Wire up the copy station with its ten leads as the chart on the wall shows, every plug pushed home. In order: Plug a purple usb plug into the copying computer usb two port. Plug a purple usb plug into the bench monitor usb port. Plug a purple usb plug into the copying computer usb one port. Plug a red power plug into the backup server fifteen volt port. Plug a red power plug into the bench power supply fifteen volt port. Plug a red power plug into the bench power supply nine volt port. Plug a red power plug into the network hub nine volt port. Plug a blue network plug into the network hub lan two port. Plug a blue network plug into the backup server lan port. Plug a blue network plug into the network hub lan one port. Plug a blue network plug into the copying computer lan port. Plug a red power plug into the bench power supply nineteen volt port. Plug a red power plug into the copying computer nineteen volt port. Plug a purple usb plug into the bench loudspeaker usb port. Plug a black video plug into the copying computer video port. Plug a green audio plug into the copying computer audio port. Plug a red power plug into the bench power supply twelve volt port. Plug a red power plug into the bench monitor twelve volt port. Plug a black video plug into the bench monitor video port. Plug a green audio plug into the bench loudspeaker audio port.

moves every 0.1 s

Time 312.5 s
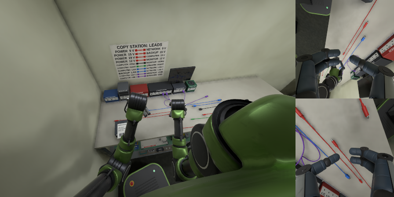C551 R553680357498600505465504406021t500480630i512518630m488519631e547660259 L497640338527595513456500590020t500519629i512482630m488482630e465648260 E476550

B500499539
B500500553
B500500563
B500501570
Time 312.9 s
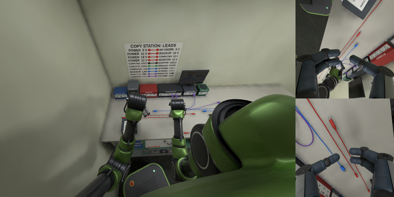C551 R551680357498600505465504406021t500480630i512518630m488519631e546660259 L496640338527596513456500590020t500519629i512482630m488482630e464648260 E476550

B500500574
B500500575
B500500572
B500500565
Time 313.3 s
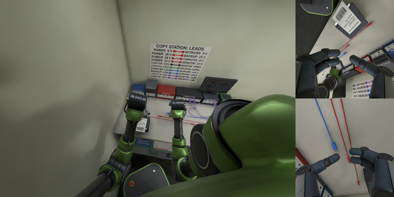C551 R552680357498600505465503406021t500480630i512518630m488519631e546660259 L497640338527596513456500590020t500519629i512482630m488482630e464648260 E476550

B500500555
B500500542
B500500528
B500500513
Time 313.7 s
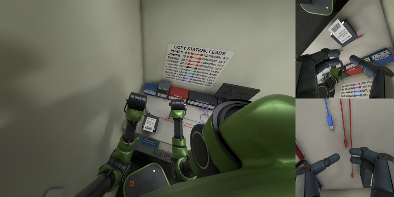C551 R552680357498600504465504406021t500480630i512518630m488519631e546660260 L497640338527595513456501590020t500519629i512482630m488482630e464648259 E476550

hold
hold
hold
hold
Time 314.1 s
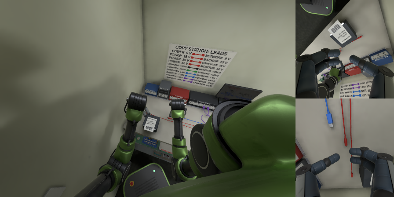C551 R552680357498600505465504406021t500480630i512518630m488519631e546660259 L497640338527596513456500590020t500519629i512482630m488482630e464648260 E476550

R491507502
R482516506
R472529509501499500500
R468538510
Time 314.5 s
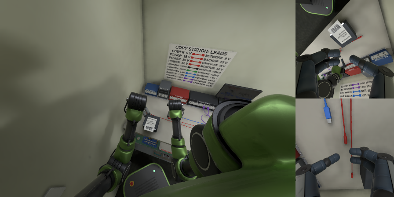C551 R548684359498600505465504406021t500480630i512518630m488519631e546660259 L497640338527596513456500590020t500519629i512482630m488482630e464648260 E476550

R474544507
R484545503
R492538500
R497529499
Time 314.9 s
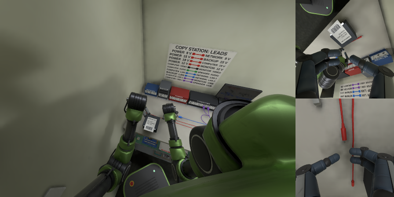C551 R541697361498600505466504406021t500480630i512518630m488519631e547660257 L497640338527596513456500590020t500519629i512482630m488482630e464648260 E476550

R499518498
R501510498
R506504496
R511501495
